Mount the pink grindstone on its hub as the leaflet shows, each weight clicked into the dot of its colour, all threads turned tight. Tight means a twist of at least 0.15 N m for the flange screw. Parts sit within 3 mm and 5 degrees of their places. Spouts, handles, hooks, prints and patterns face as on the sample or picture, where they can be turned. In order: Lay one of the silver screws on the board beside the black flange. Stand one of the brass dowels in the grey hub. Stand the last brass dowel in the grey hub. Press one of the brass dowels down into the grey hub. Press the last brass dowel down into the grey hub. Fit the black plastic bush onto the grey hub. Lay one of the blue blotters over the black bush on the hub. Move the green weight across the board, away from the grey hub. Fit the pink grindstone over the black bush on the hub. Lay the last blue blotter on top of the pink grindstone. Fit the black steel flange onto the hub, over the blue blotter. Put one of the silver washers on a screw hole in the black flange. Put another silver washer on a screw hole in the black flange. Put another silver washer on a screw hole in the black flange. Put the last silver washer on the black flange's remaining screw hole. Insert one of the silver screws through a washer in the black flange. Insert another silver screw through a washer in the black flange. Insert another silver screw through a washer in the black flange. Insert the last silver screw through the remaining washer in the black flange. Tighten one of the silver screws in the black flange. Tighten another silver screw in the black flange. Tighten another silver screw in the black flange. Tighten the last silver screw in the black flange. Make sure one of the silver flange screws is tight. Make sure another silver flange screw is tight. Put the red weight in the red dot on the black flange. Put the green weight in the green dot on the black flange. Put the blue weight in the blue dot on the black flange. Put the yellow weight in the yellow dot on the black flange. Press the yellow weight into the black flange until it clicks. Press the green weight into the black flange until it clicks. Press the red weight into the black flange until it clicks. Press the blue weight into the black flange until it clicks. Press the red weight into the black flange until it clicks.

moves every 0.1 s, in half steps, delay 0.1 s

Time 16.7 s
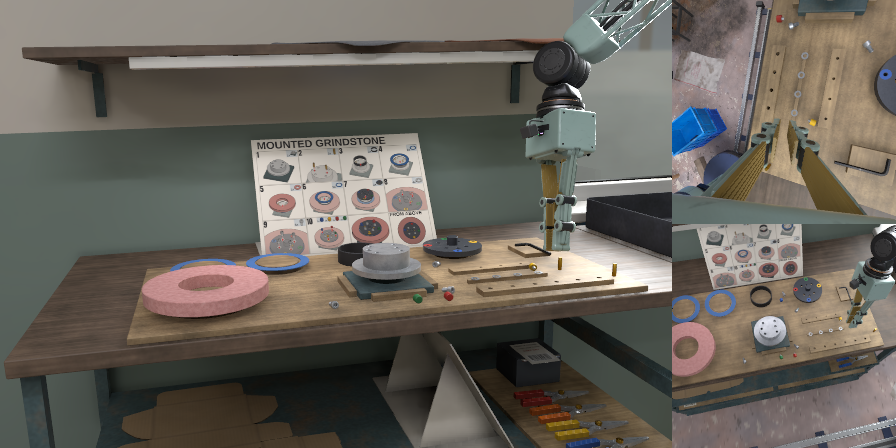C513 R606575542493596472473525593016e695423518

R546500503517516490500
R548500499516514491500
R550500494516512491500
R549500489516512491500
R548500487516512493500
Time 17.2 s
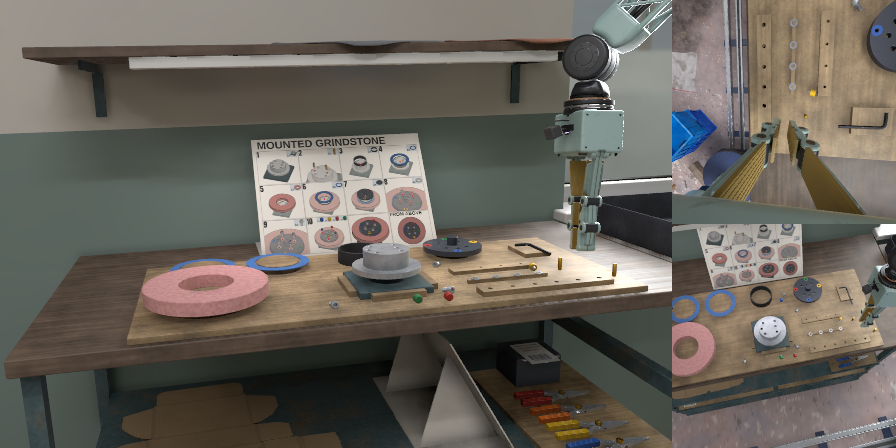C513 R621575543497599489490511599016e701414511

R544502487513512494500
R539506489510510495500
R527510491
R516512493503502497500
R505512498
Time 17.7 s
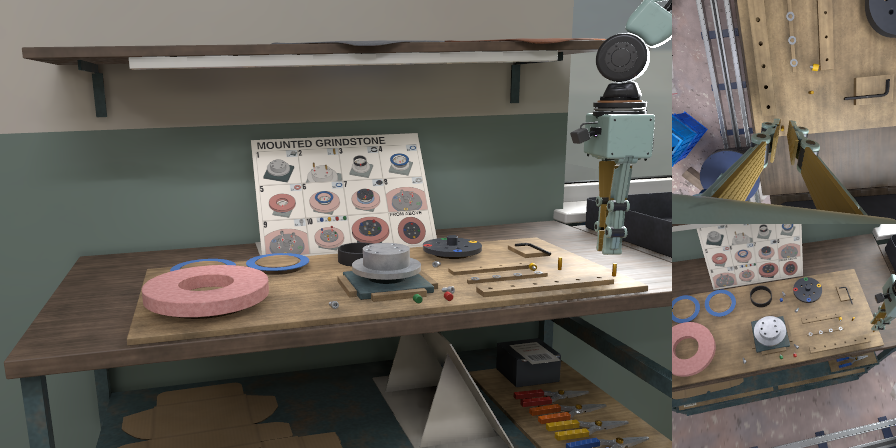C513 R632576540499600499500501600016e706407504

R501508498
hold
hold
hold
hold
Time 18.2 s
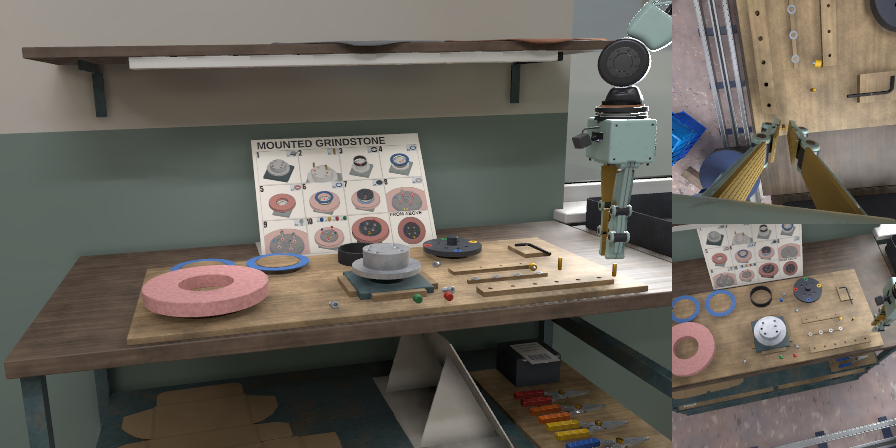C513 R632578540500600500500500600016e705408504

hold
R499502502
R499506502
R500512500
R500518500
R500522500
R500522500
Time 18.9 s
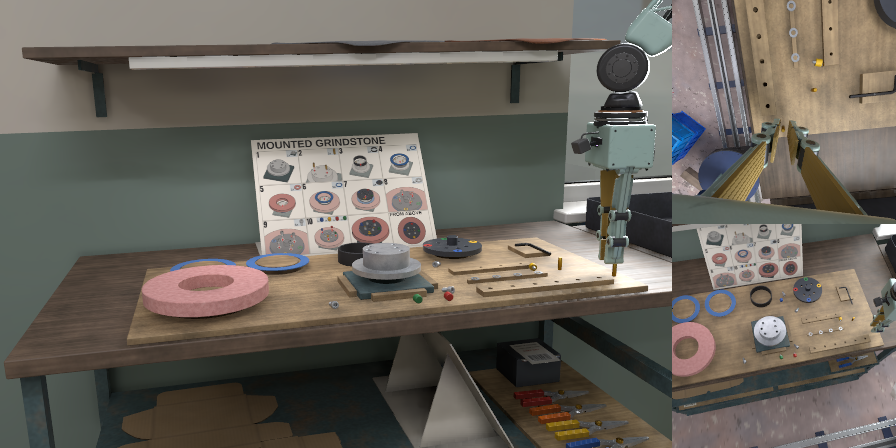C513 R632581540500600500500500600016e704409505

R500514500
R500508500
hold
R500500500500500500484
hold
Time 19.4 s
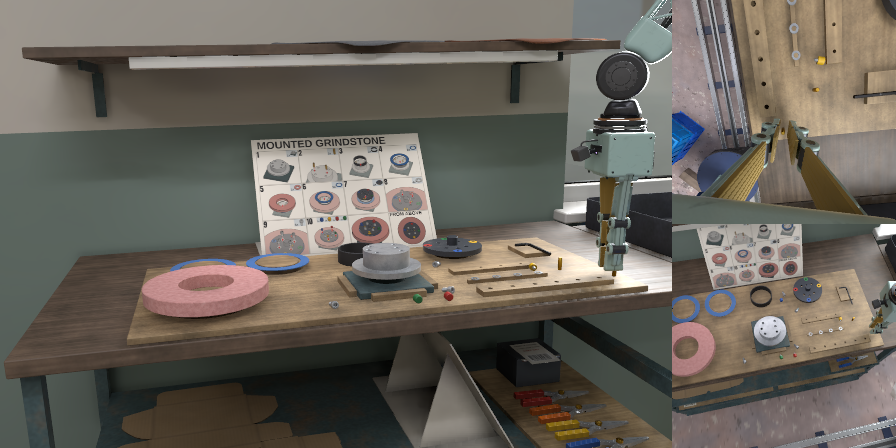C513 R632584540500600500500500600016e702411506

hold
hold
hold
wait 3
R500494500
R500484500
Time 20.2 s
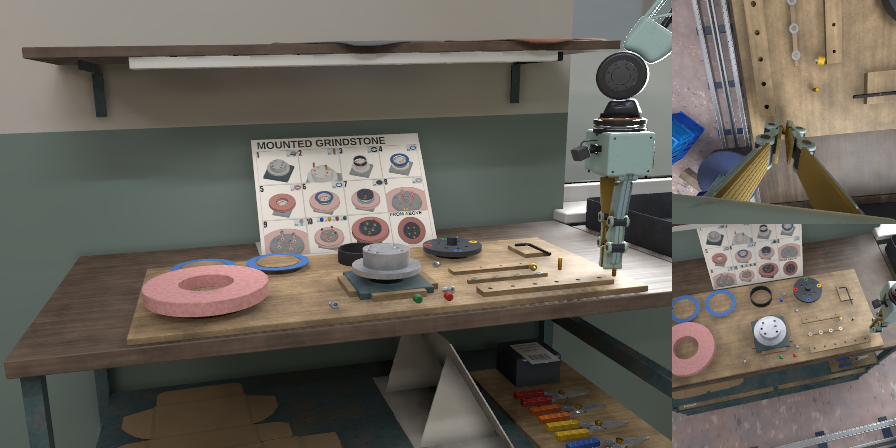C513 R632584540500600500500500600006e702411506

R500458500
R500434500
R501422498
R500428500
R497450501
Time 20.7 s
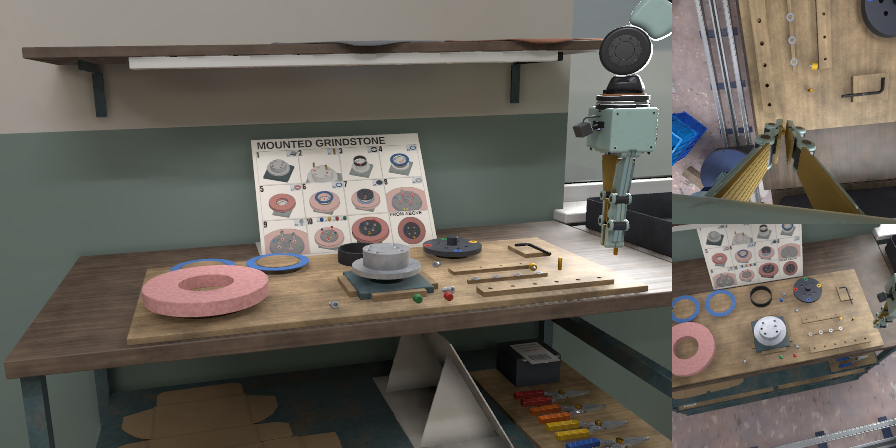C513 R632573540499600500500500600006e709405502

R500474500
R500492500
hold
hold
hold
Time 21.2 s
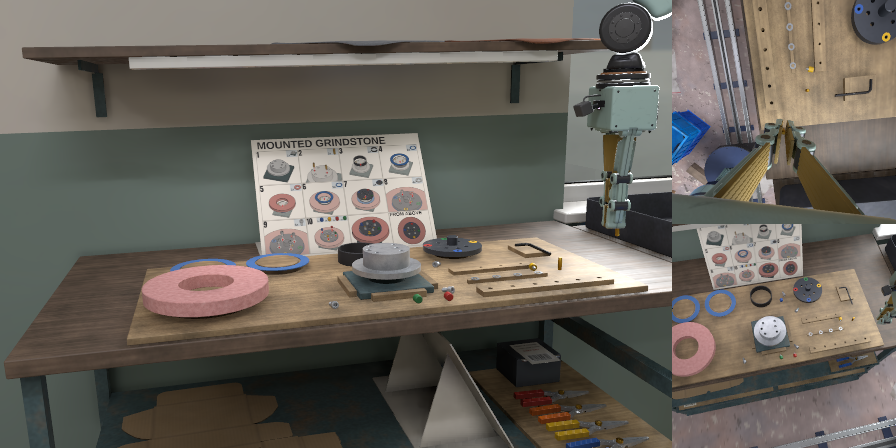C513 R632564540500600500500500600006e712402501

hold
B500501500
B500505500
B500511500
B500519500
B501528500
R498502499501500498500 B501536499
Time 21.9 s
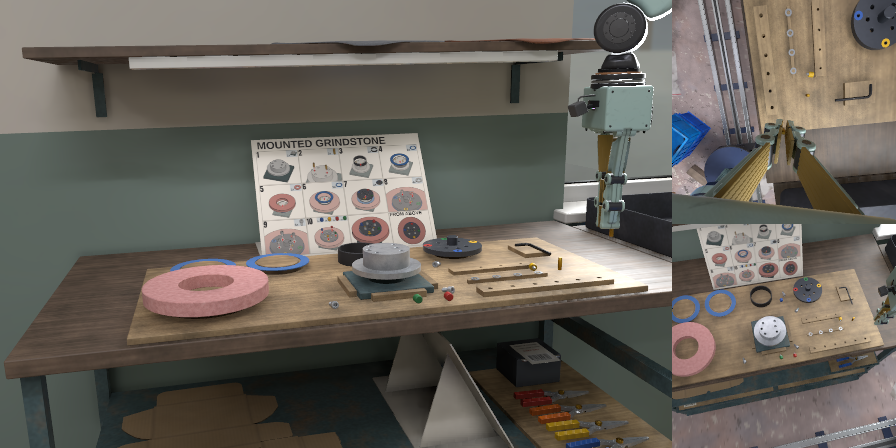C513 R628564539500600500500500600006e708402500

B501542499
B501548500
B501553500
B501558499
B502562499
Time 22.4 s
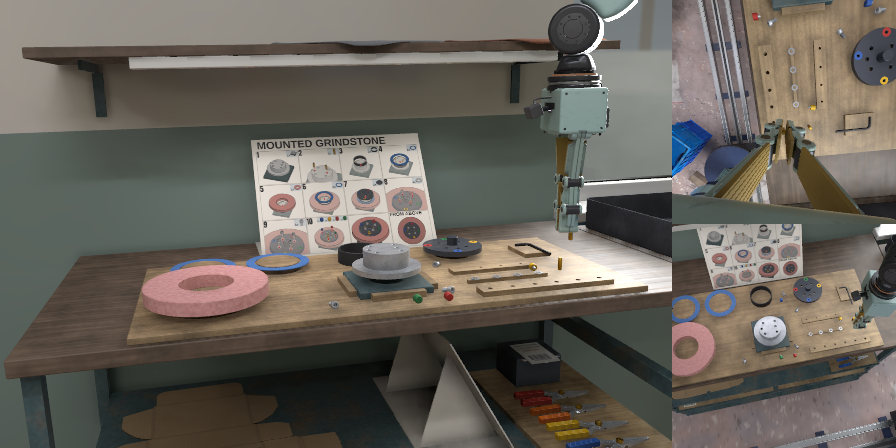C513 R605564534500600500500500600006e685402494

B502565499
B501567500
B501567500
B501567499
B501566499
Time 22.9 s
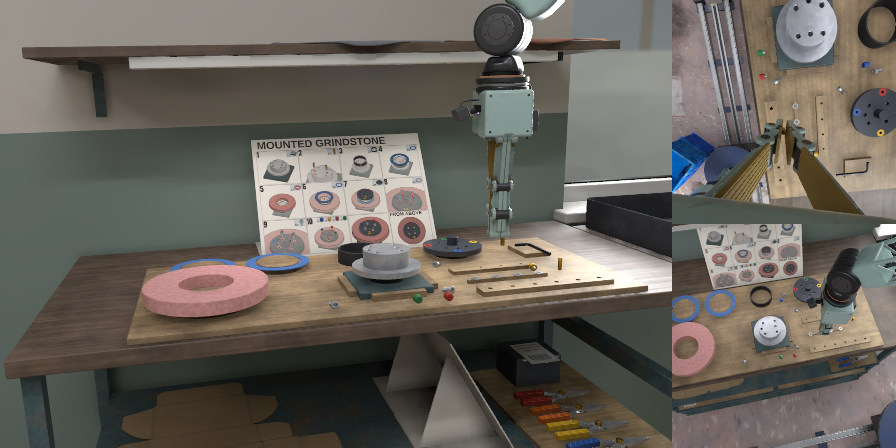C513 R571564526500600500501500600006e651402486

B502564499
B502562499
B501557499
B500552500
B500547500
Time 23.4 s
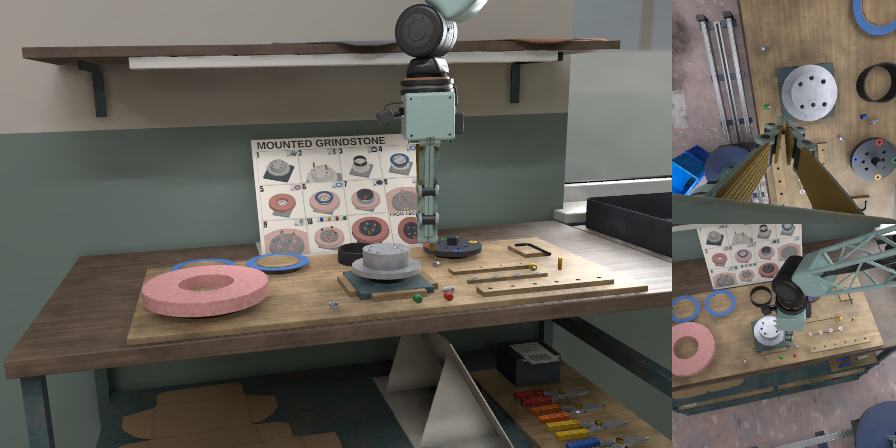C513 R539564519501600500501500600006e618402479

B501541500
R502500501499500502500 B501533500
R502498501 B500525499
B500518499
B501510500
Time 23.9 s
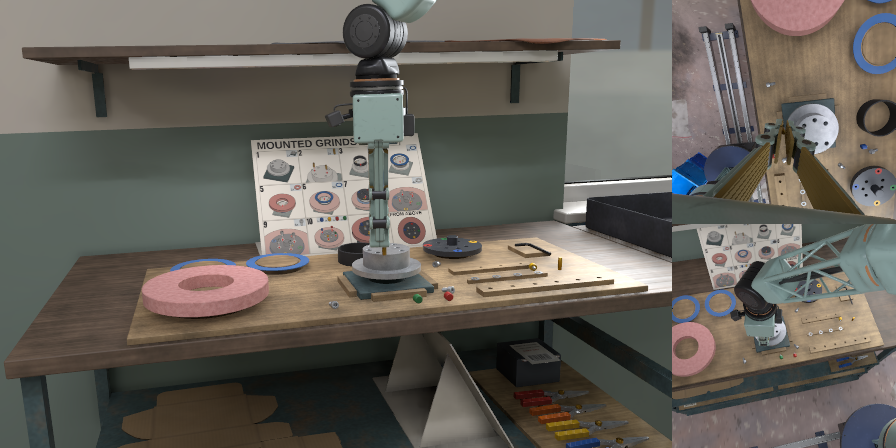C513 R519564514500600500501500600006e599402474

hold
R500500500
hold
hold
hold
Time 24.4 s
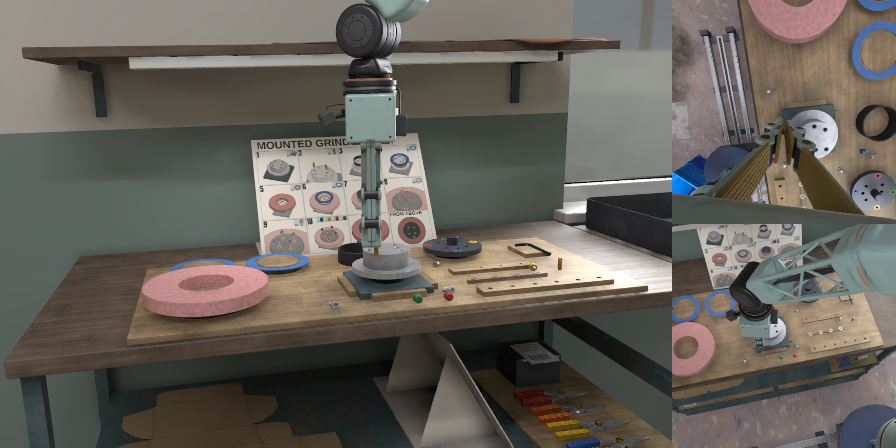C513 R517564513500600500501500600006e597402474

R502496505
R509492514500498500500
R520488536500496500500
R531486557500494500500
R540494574500492500500
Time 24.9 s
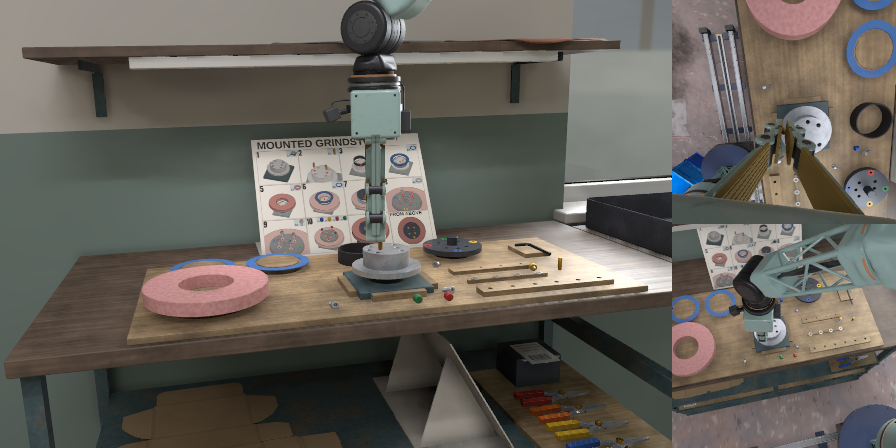C513 R519562519500600500499500600006e598401475

R542502574500492500500
R532510556
R517512533503496497500
R506510513
R501508503
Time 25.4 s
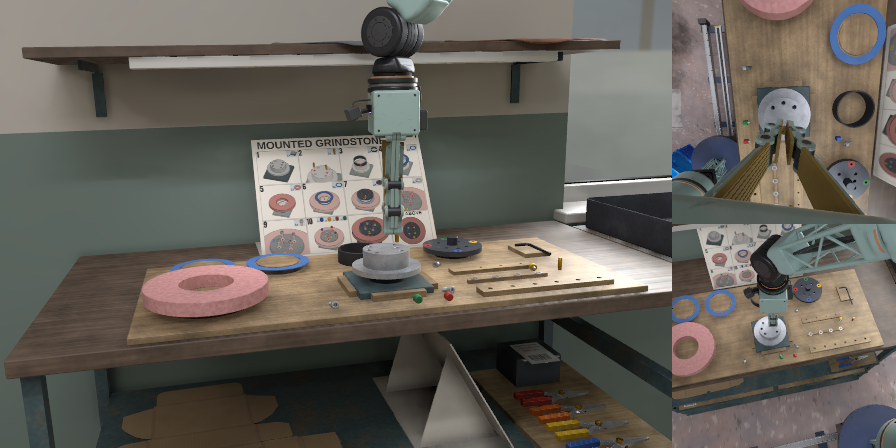C513 R527563533500600499493501600006e602402484

hold
hold
hold
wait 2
R500502500
R500504500
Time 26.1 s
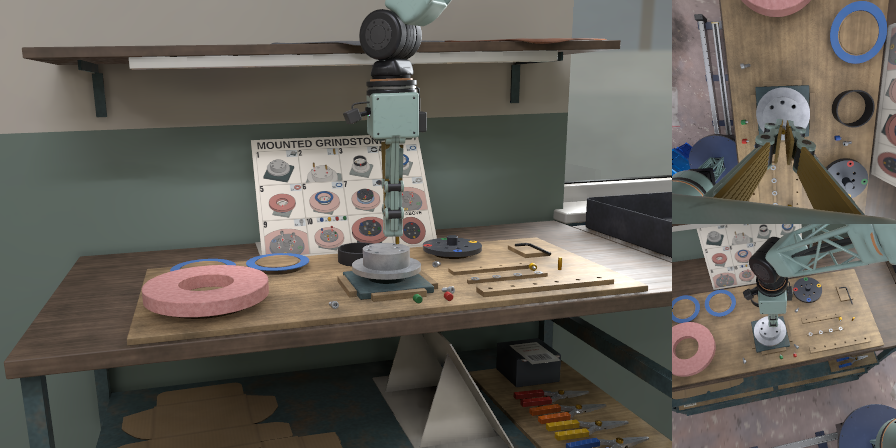C513 R527564533500600500493500600006e602402484

R500508500
R502512501499500502500
R502512501
R500506500
hold
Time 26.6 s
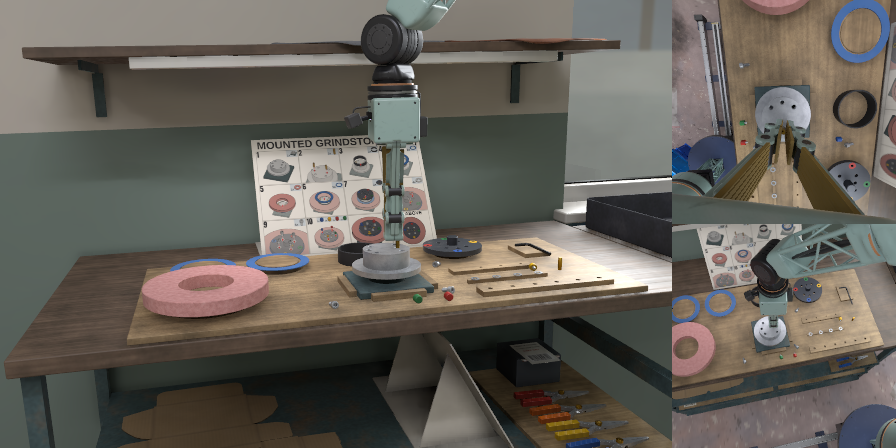C513 R527566533500600500493500600006e601403485

hold
R500504500
hold
R500506500
R500508500
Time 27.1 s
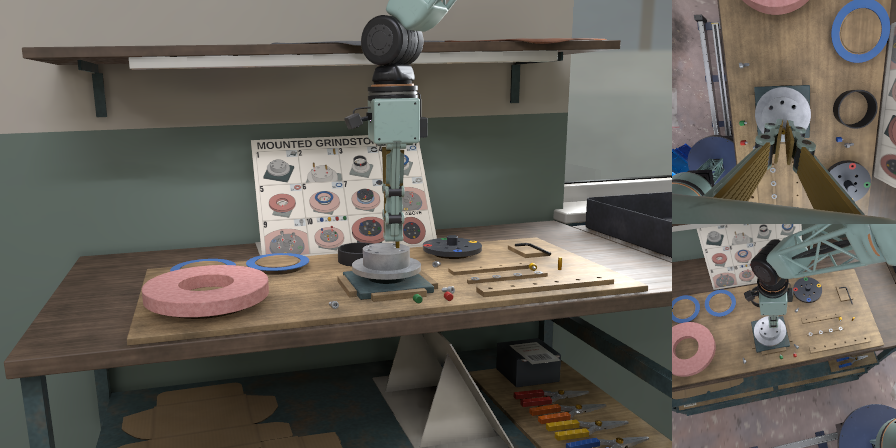C513 R527566533500600500493500600006e601403485

hold
hold
hold
R500504500500500500510
hold
hold
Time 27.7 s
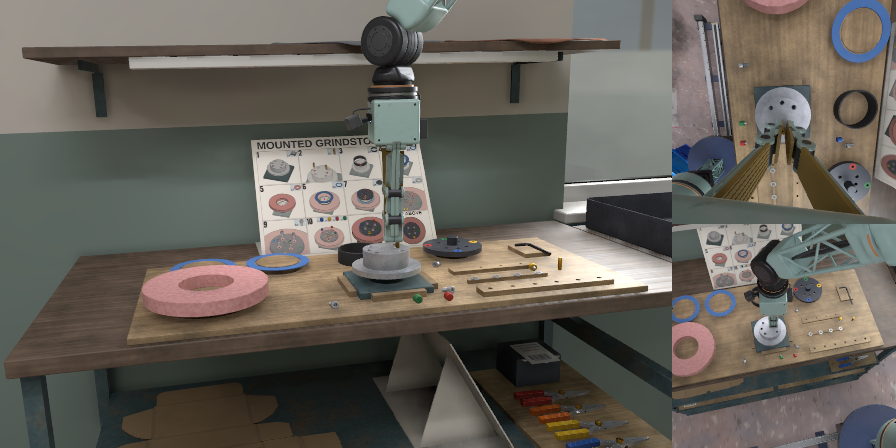C513 R527567533500600500493500600007e601403485

hold
R501496498
R500490500
R508478501
R519466505500502500500
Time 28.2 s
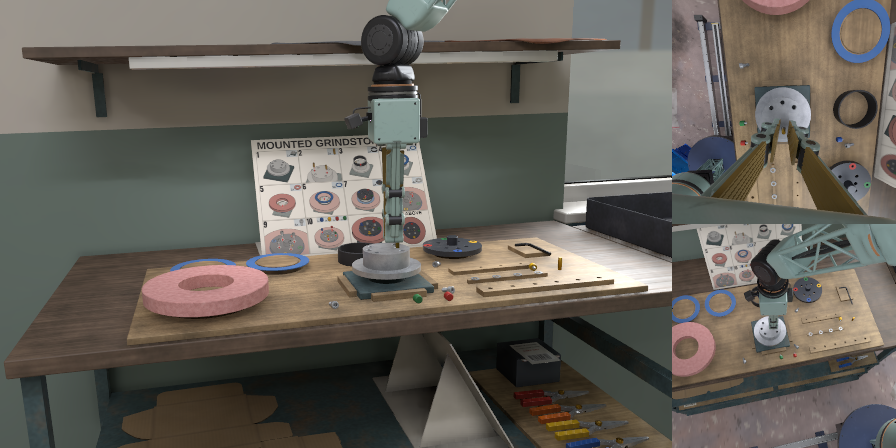C513 R527566533500600500493500600017e601403484

R544462509
R573474516
R599486522500502500500
R618494527
R625498528499504497500
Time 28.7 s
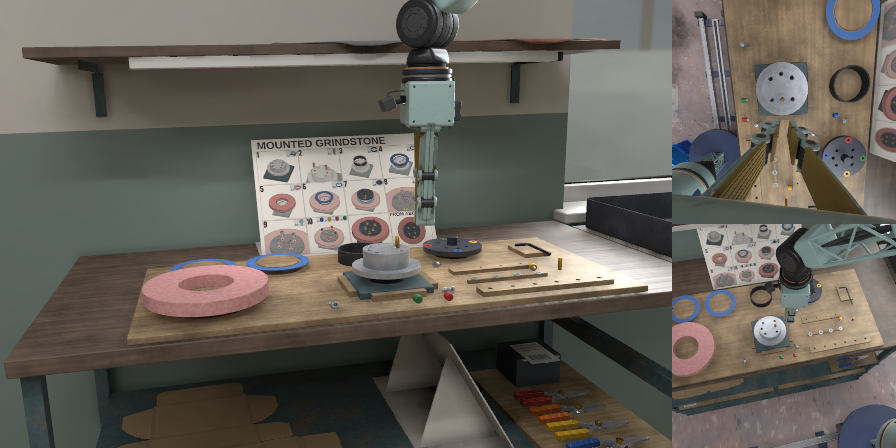C513 R545559538498600500495500600017e613396483

R628500529
R628500529500504496500
R628502529
R628512529
R628526529501502496500
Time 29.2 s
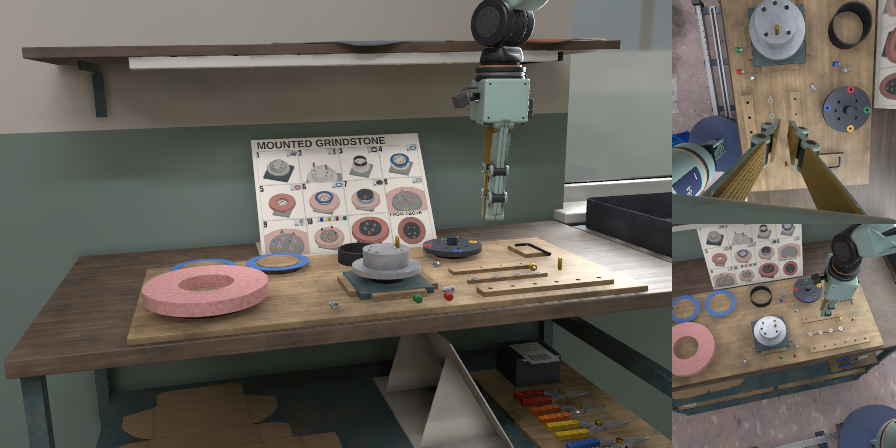C513 R576559545498600499498500600017e632389485

R621544526502504494500
R609562524500504494500
R587568519
R557562514
R528544507
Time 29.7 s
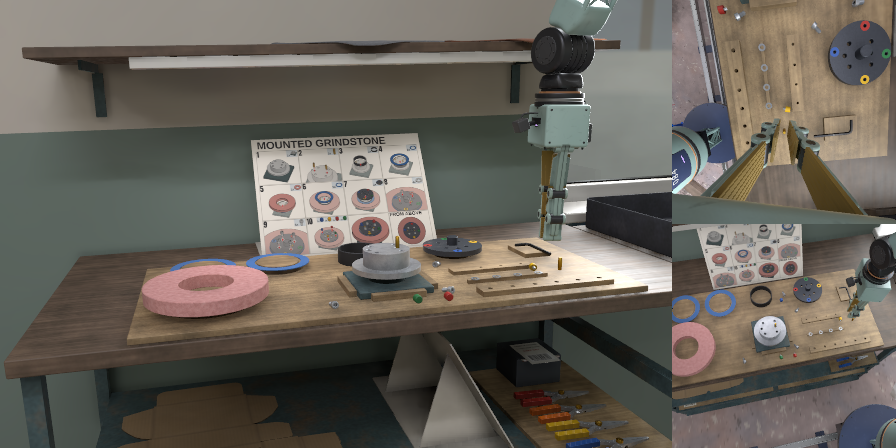C513 R608573552498600499500501600017e643390495

R509528504
R502512501
R500504500
hold
hold
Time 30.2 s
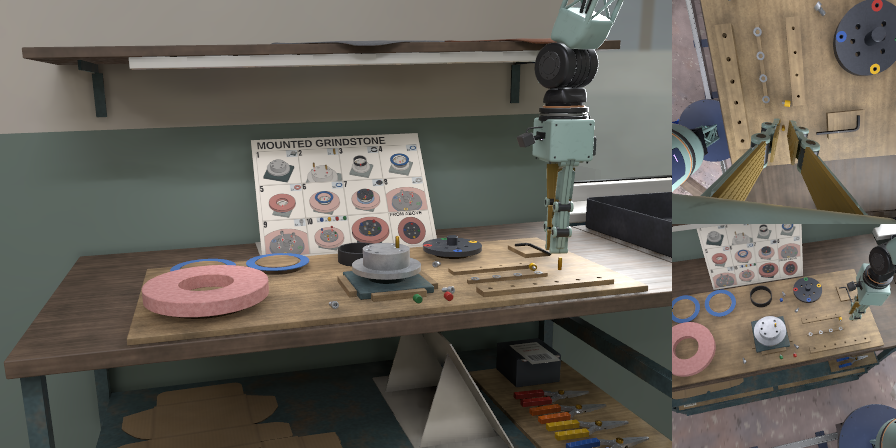C513 R610578552500600499500501600017e641393501

hold
hold
R500502500
R500506500
R500512500
R500518500
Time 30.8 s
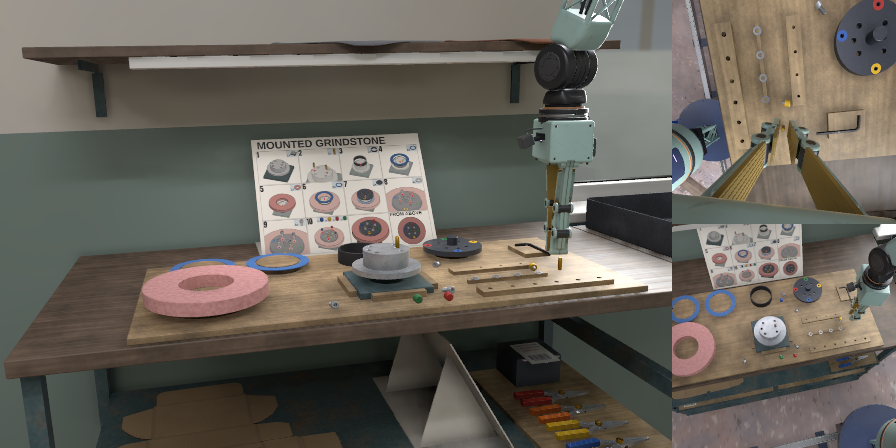C513 R610579552500600500500500600017e641393501

R500520500
R500518500
R500512500
R500508500
hold
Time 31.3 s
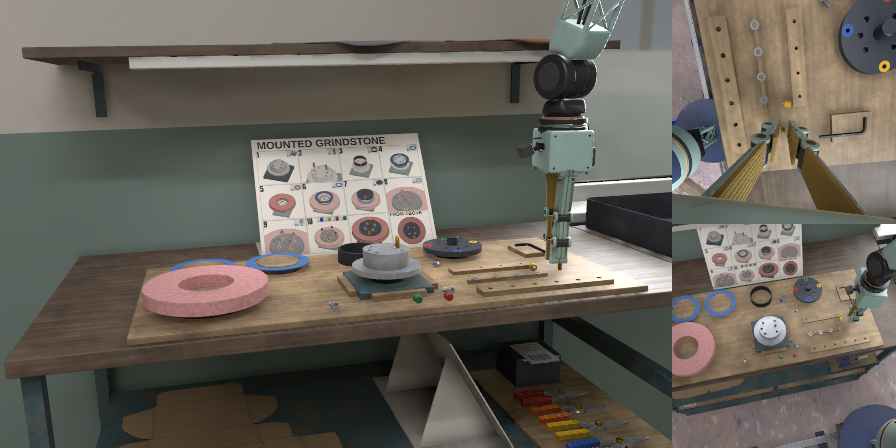C513 R610584552500600500500500600017e639395504

hold
R500500500502502501484
hold
R500500500500500500500
hold
